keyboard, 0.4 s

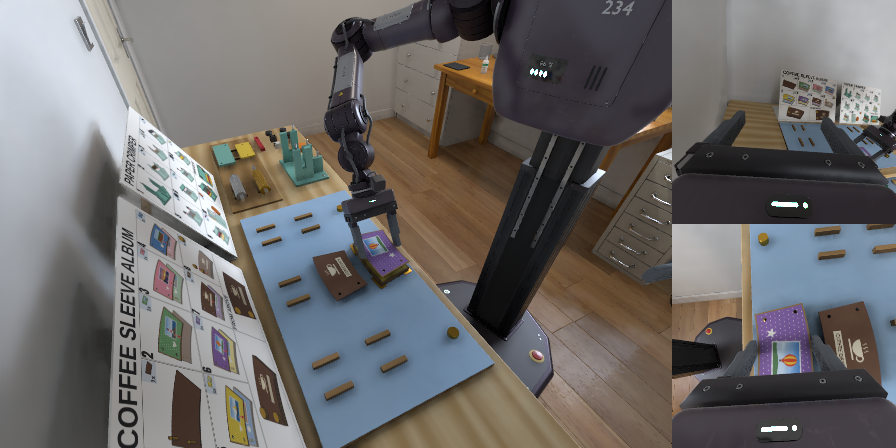R 82 516 531, 23 83 -51, -91 0 -41, 77. L 365 301 188, -98 7 -16, -17 -14 98, 110. Base. Camera 571, -2 64 77, 100 3 0

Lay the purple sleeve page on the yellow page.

R> d1 f6 s1 x9
